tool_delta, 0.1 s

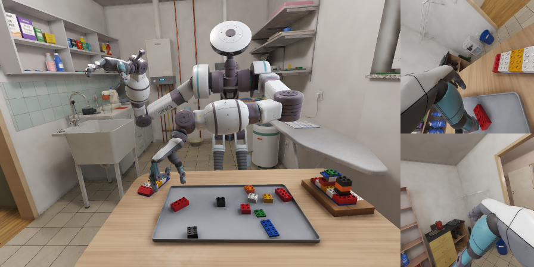R -403 -13 862, 11 54 -84, -85 -39 -36, 119, tips 21 -14 152, 30 130 154, 6 130 155. L -139 389 634, 19 90 -40, 88 2 48, 60, tips 21 -3 153, 21 -113 154, 9 -54 92. Camera 482, -1 29 96, 100 5 0

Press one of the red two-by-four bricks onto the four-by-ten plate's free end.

R500500500t500500500 L487510511493499488500t500501500i500499500m499500500
